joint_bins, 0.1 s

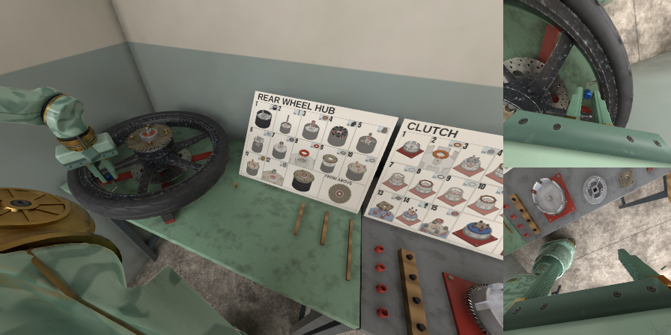R joints 30 137 -22 114 161 -93 29, 313 -477 341, 1 1 -100, 1 -100 -1, 110. L joints 51 123 -75 112 -94 66 -140, 218 599 124, 0 1 -100, -94 35 0, 18. Torso joints 292. Base. Head 35 45. Camera 151 47 530, 58 41 -71, 57 -82 0

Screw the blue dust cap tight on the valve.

128 128 128 128 128 128 128 255 128 128 128 128 129 128 166 60 128 128 128 128 128 128
